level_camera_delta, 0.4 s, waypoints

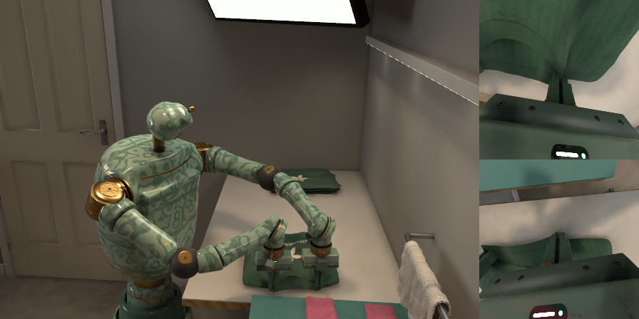R 100 871 1247, 0 100 0, -100 0 -3, 5. L 249 870 1257, 1 100 0, 100 -1 1, 4. Base. Camera 1708, 0 33 94, 100 1 0

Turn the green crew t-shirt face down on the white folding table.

R497348543500500480501 L500349545501499494496 B500500500
